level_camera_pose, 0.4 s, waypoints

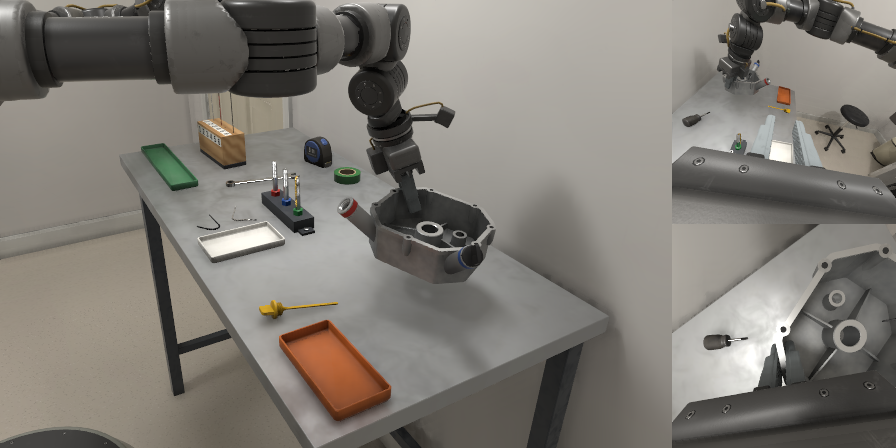R 129 386 843, 31 95 8, 18 2 -98, 7. L -195 214 1018, 42 33 -84, -89 -5 -46, 26. Camera 499, 0 45 89, 100 -1 0
R532597461531595508518502402007 L451554504542533416411495454026

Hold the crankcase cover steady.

R526596455528595491474499403000 L451556498539542418411493454026
